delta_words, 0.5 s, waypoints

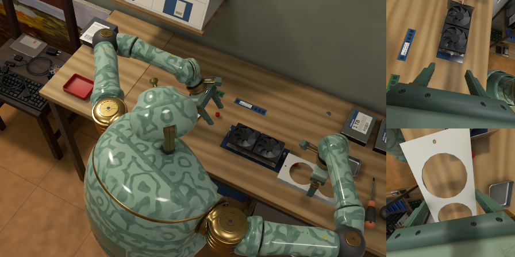R 441 1316 680, 0 100 1, 47 -1 88, 108. L 111 1309 940, 51 82 -27, -46 -1 -89, 72. Base. Camera 1419, 2 83 56, 100 -2 0

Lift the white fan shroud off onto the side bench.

R right 15 down 71 near 15 tipaway 0 close 6 L right 0 tipaway 0 B500500500
